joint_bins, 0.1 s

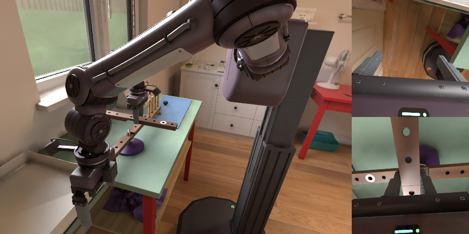R joints 100 5 -115 84 -67 12 -5, 478 13 141, -1 0 -100, 9 100 0, 36. L joints -38 118 9 100 -55 16 116, 424 463 156, 0 0 -100, 0 -100 0, 110. Torso joints 769. Base. Camera 212 782 568, 11 -89 -45, -98 -16 7

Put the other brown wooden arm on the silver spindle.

124 122 127 121 130 126 128 59 128 128 128 128 128 128 128 255 128 128 128 128
